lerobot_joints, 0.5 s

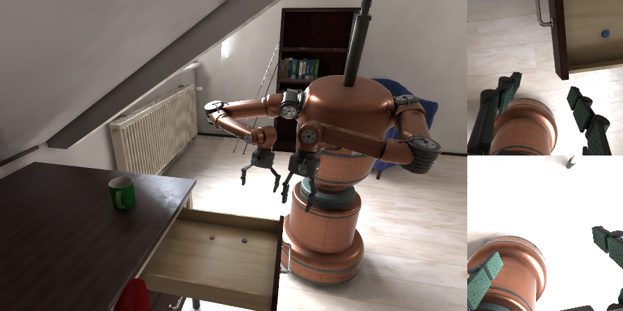R joints -6 80 6 142 -110 91 -125, 317 -358 53, 3 -8 -100, -11 -99 7, 138. L joints 96 14 -67 99 75 -95 79, 550 -193 151, 9 -8 -99, -37 -93 4, 79. Torso joints 177. Camera 1453 -246 742, -89 -18 -42, -20 98 1
{"right_j1.pos": -5.6, "right_j2.pos": 80.2, "right_j3.pos": 6.2, "right_j4.pos": 142.0, "right_j5.pos": -110.3, "right_j6.pos": 90.7, "right_j7.pos": -125.4, "right_grip.pos": 100, "left_j1.pos": 95.8, "left_j2.pos": 14.5, "left_j3.pos": -66.5, "left_j4.pos": 98.8, "left_j5.pos": 75.4, "left_j6.pos": -95.0, "left_j7.pos": 79.3, "left_grip.pos": 58, "t1.pos": 177.1}

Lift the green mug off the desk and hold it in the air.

{"right_j1.pos": -15.4, "right_j2.pos": 80.4, "right_j3.pos": 30.3, "right_j4.pos": 136.0, "right_j5.pos": -112.7, "right_j6.pos": 88.0, "right_j7.pos": -131.1, "right_grip.pos": 100, "left_j1.pos": 102.7, "left_j2.pos": 4.0, "left_j3.pos": -66.7, "left_j4.pos": 78.6, "left_j5.pos": 72.8, "left_j6.pos": -85.1, "left_j7.pos": 50.0, "left_grip.pos": 29, "t1.pos": 177.3}
